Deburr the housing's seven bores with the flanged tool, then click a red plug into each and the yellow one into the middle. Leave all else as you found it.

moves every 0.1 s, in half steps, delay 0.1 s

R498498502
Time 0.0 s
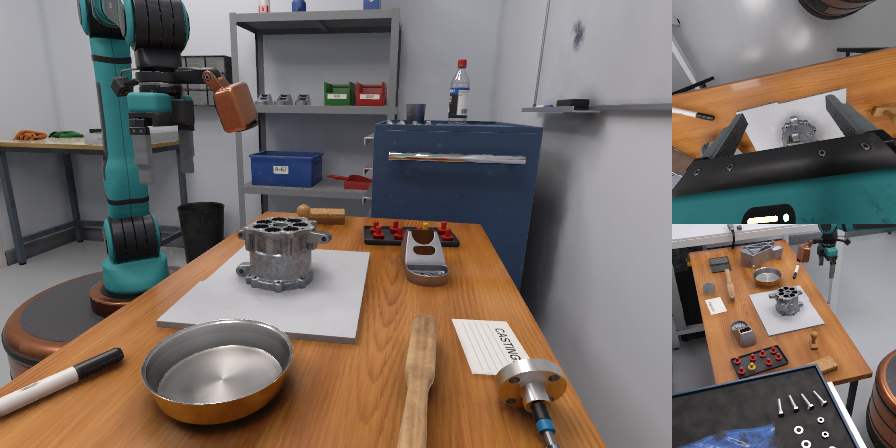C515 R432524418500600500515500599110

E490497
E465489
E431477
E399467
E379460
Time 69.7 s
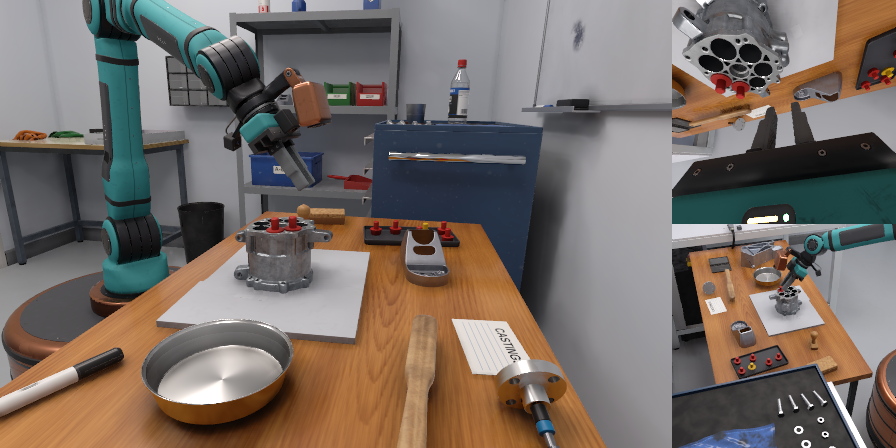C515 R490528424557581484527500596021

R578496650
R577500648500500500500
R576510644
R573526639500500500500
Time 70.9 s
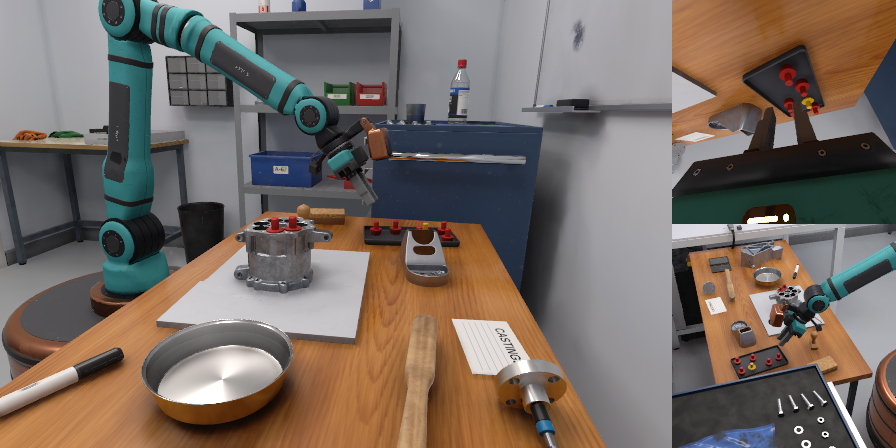C515 R522549481556581483529500596025

R502514508500500500500
hold
hold
hold
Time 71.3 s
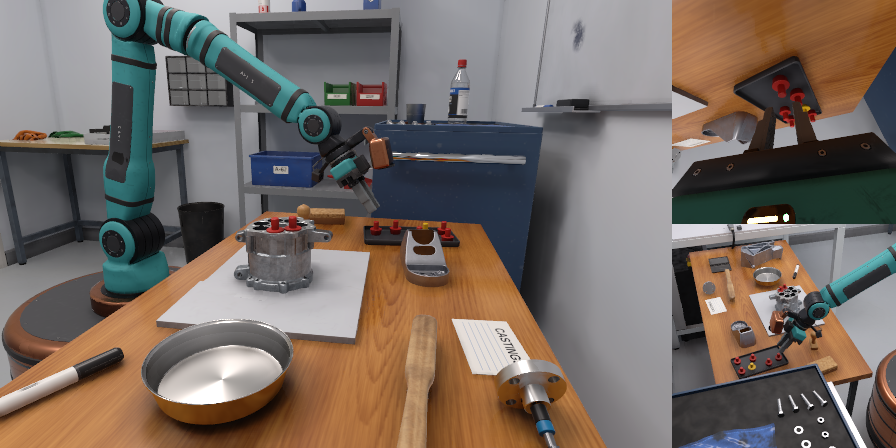C515 R523553483556581483529500596025

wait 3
R500504500
R504510499
R506522498
R510532497
R508536498
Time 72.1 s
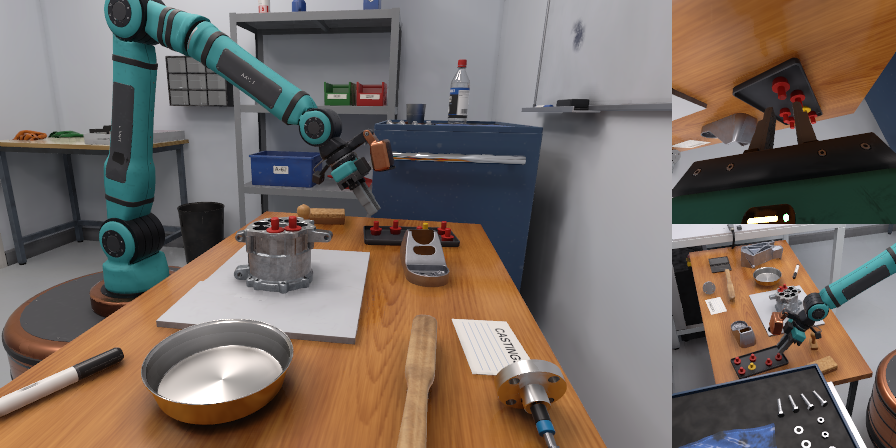C515 R524554483556581483529500596025

R508534498
R504526499
R502516501500500500475
hold
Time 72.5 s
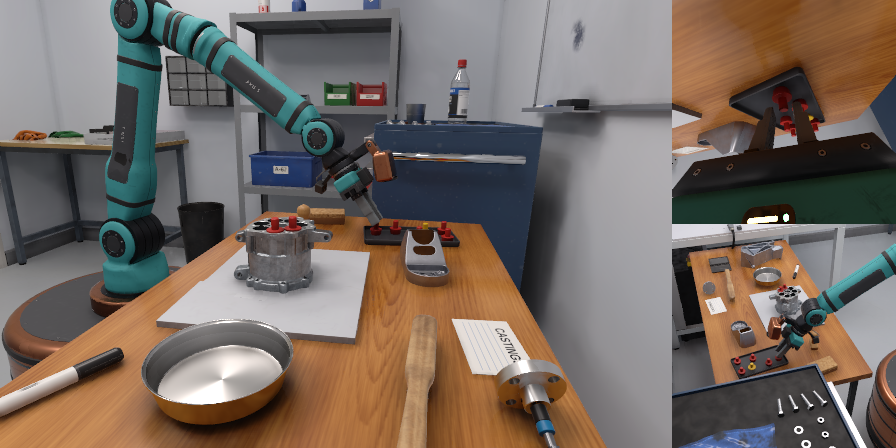C515 R525560483556581483529500596025

hold
hold
R500498500
R499486498
R496472495
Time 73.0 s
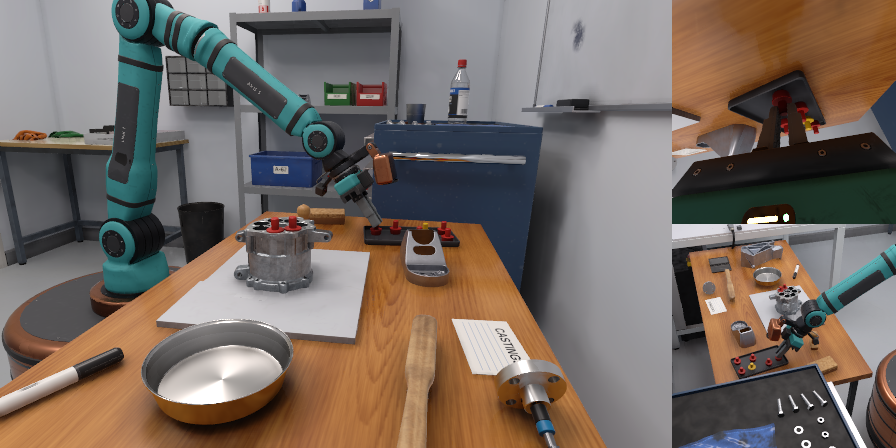C515 R525561483555581483529500596011

R489444485500502500500
R481420470
R470398449500504500500
R462386430500506500500
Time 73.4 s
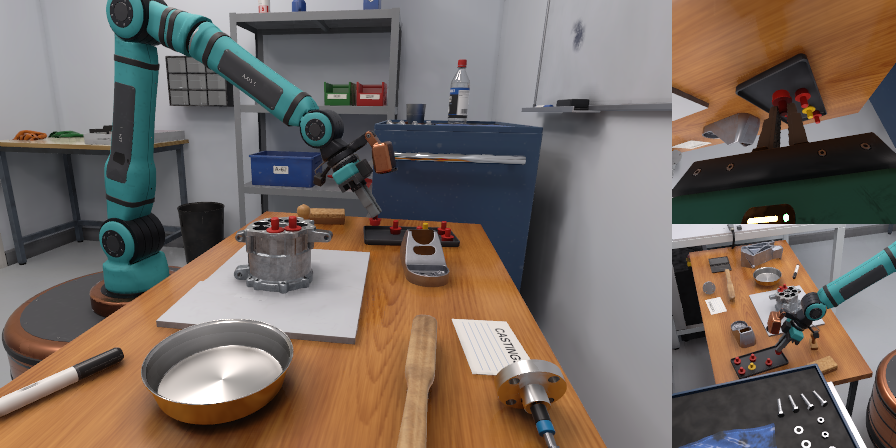C515 R524553480555582483530500596011

R451384411
R444390398500508500500
R437408386500508500500
R431428380500510500500
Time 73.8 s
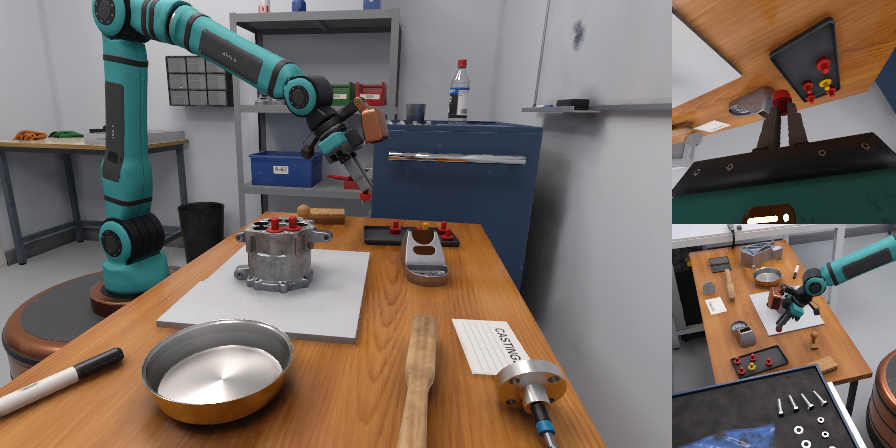C515 R516535466555581482533499594011

R426454369498510501500
R424474362498510501500
R421490355498512501500
R420498353498512501500
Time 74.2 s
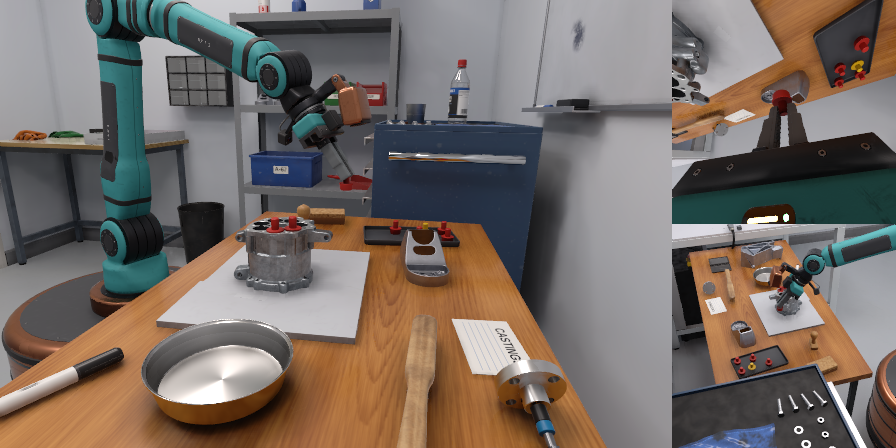C515 R505528445554581479538499593011

R419504356498512501500
R423506363498510501500
R435508385498510501500
R449508409
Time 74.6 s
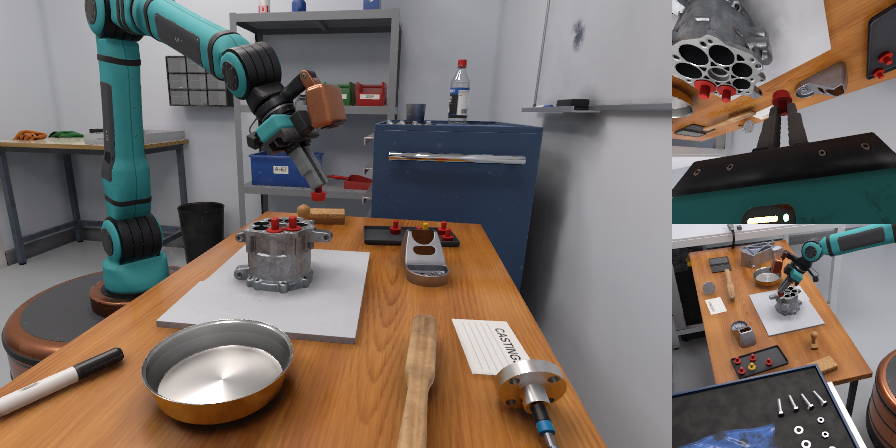C515 R493528422553581476543499590011

R467510441498506501500
R480508468
R491506487
hold
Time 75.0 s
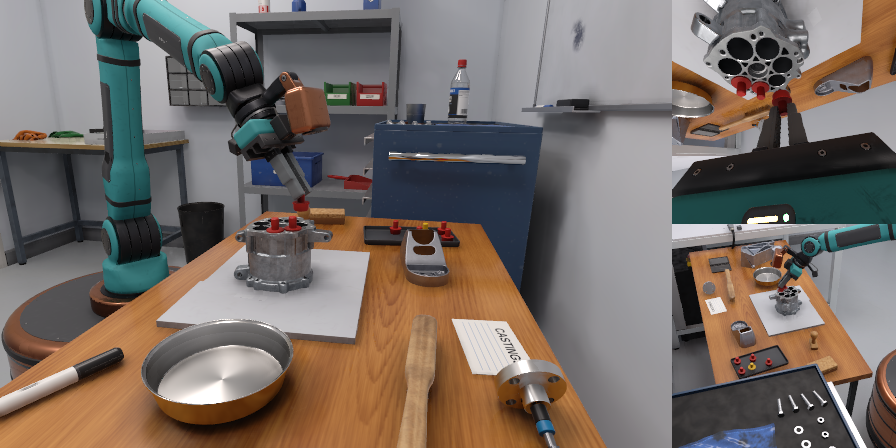C515 R488530412552582474546500589011

R497498499
hold
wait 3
R497508504
R497516504
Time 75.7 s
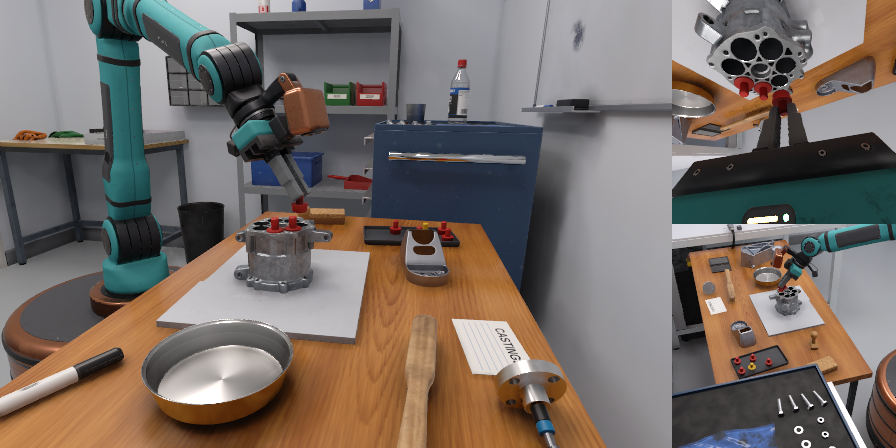C515 R487530412551582474546500589011

R497524504
R499524503
R499524503
R499524503
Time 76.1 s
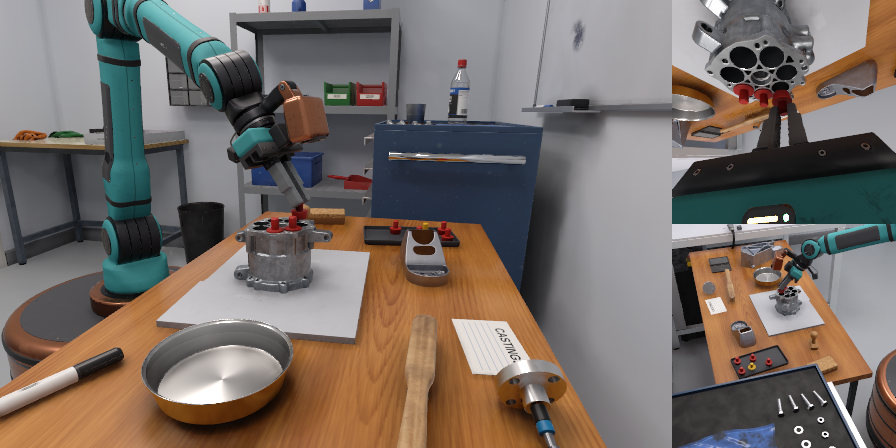C515 R487534412551582473546500589011

R499524503
R499524503
R499522503
R498520501
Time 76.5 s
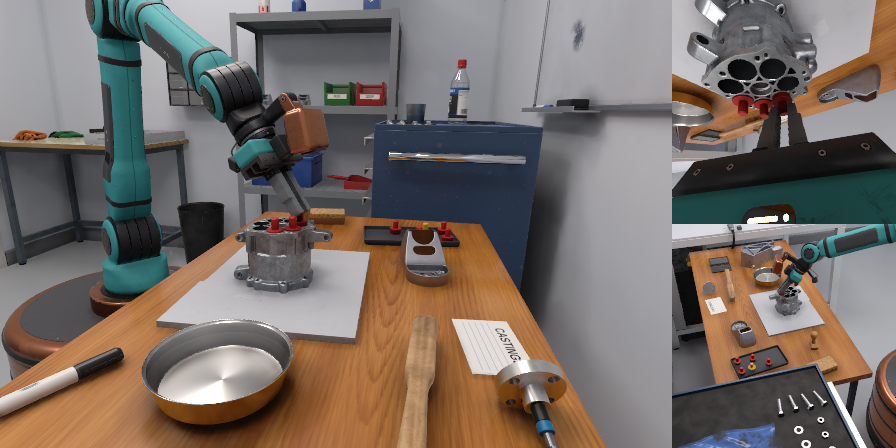C515 R487538412551582473546500589011

R498520501
R498524501
hold
hold
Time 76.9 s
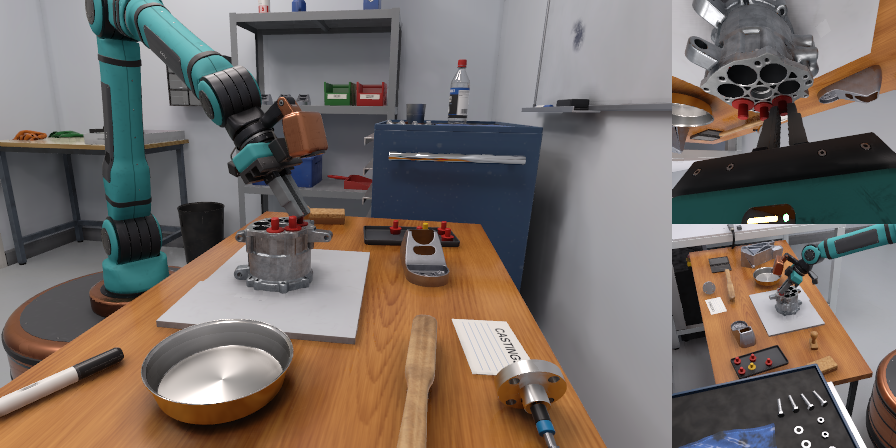C515 R487539412553581473546500589011

R499510503
R499500503
R499498503
hold
